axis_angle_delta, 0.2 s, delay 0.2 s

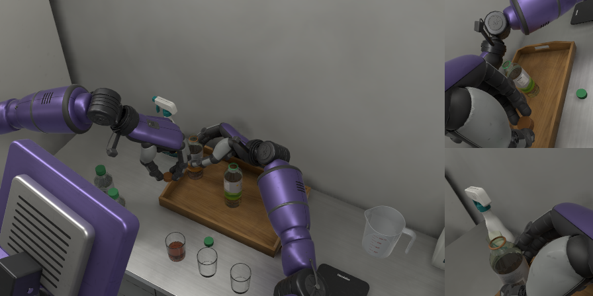R 890 139 123, -41 71 -57, 87 50 0, 54, tips 26 41 217, 42 121 219, 11 122 219, -18 75 98, -39 73 89. L 691 126 224, -1 -1 -100, -70 72 0, 22, tips 27 -57 217, 42 -106 219, 11 -104 219, -18 -75 98, -39 -73 89. Camera -193 -586 1491, 61 34 -72, 49 -87 0

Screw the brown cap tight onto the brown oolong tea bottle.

right position: 0.0 0.0 -0.1; rotation: -0.52 -0.23 -0.82 0.1; gripper: 3.9; thumb: 0.2 2.3 -0.5; index: -0.1 -1.1 -0.2; middle: 0.0 -1.1 -0.3; ring: 0.0 0.0 0.0; little: 0.1 -0.1 0.0
left position: 4.8 0.5 5.0; rotation: 0.03 -0.01 1.00 16.3; gripper: 0.7; thumb: 0.1 -1.7 -0.5; index: -0.2 0.9 -0.3; middle: 0.0 0.8 -0.4; ring: 0.0 0.0 0.0; little: 0.1 0.0 0.0
